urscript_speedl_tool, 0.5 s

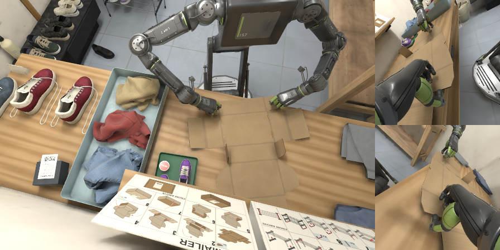R 107 1055 475, 11 99 -2, 99 -11 -8, 28, tips 17 17 106, 16 76 107, 6 44 74, -10 41 66, -21 39 60. L 478 1054 510, -9 100 -2, 96 9 27, 28, tips 16 -17 107, 16 -77 107, 6 -43 75, -10 -40 66, -22 -39 60. Base. Camera 1078, -1 94 34, 100 1 0

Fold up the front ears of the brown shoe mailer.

speedl(in_tool([0.009, 0.047, -0.036, 0.00, 0.00, 0.00]), a=5) # right
rq_move(183) # right
set_thumb([0.000, 0.000, 0.000]) # right
set_index([0.000, 0.000, 0.000]) # right
set_middle([0.000, 0.000, 0.000]) # right
set_ring([0.000, 0.000, 0.000]) # right
set_little([0.000, 0.000, 0.000]) # right
speedl(in_tool([0.002, -0.005, -0.041, 0.00, 0.00, 0.00]), a=5) # left
rq_move(186) # left
set_thumb([0.000, 0.000, 0.000]) # left
set_index([0.000, 0.000, 0.000]) # left
set_middle([0.000, 0.000, 0.000]) # left
set_ring([0.000, 0.000, 0.000]) # left
set_little([0.000, 0.000, 0.000]) # left
set_base([0.000, 0.000, 0.000])
